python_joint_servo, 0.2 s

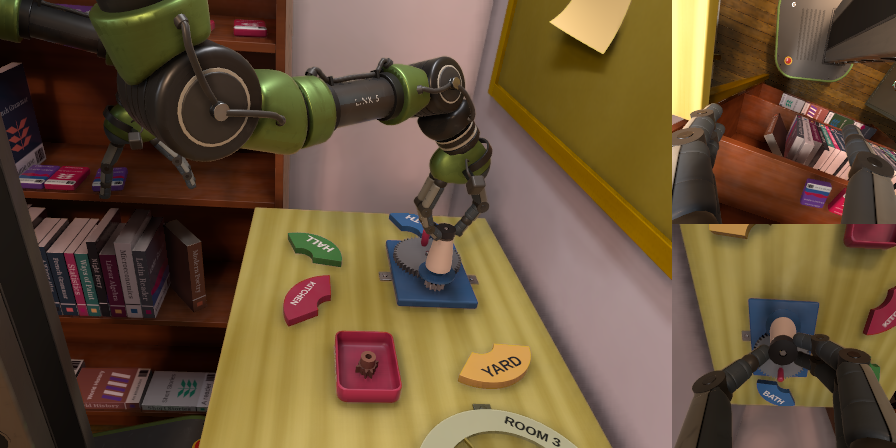R joints -24 12 78 -23 -56 -143, 566 -46 934, -1 1 -100, -99 12 1, 23, tips 0 -23 145, 12 18 146, -12 17 146. L joints 0 -46 121 0 -109 0, 107 221 913, 10 0 -100, -100 0 -10, 126, tips 0 75 145, 12 -74 147, -12 -74 147. Torso joints 815. Camera 174 -643 1339, 28 81 -51, 96 -29 7
right.servo_j([-0.412, 0.201, 1.365, -0.394, -0.982, -2.489])
right.gripper.move(0.023)
right.move_thumb(0.000, -0.023, 0.145)
right.move_index(0.012, 0.018, 0.146)
right.move_middle(-0.012, 0.017, 0.146)
left.servo_j([0.005, -0.807, 2.105, -0.002, -1.899, -0.006])
left.gripper.move(0.126)
left.move_thumb(0.000, 0.075, 0.145)
left.move_index(0.012, -0.074, 0.147)
left.move_middle(-0.012, -0.074, 0.147)
torso.move(0.815)

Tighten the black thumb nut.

right.servo_j([-0.474, 0.296, 1.236, -0.668, -1.306, -1.840])
right.gripper.move(0.006)
right.move_thumb(0.000, 0.009, 0.129)
right.move_index(0.012, -0.005, 0.136)
right.move_middle(-0.012, -0.004, 0.136)
left.servo_j([0.006, -0.808, 2.106, -0.003, -1.898, -0.008])
